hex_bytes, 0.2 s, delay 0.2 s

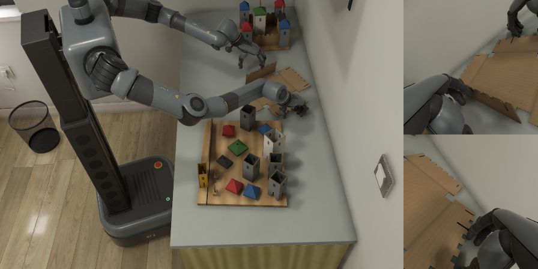R 278 1216 1097, 0 100 0, 89 0 46, 46, tips 17 15 124, 26 78 125, 6 78 124, -15 79 121. L 132 1169 1360, 0 100 -1, -100 0 3, 78, tips 17 -1 123, 28 -98 123, 6 -93 125, -17 -94 121. Base. Camera 1232, -6 77 64, 100 8 0

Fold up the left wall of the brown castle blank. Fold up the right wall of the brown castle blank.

8008008008008008008368008008008008008008008008008008008008B57968998008008002F2800800800800811806800800800800800800800800800
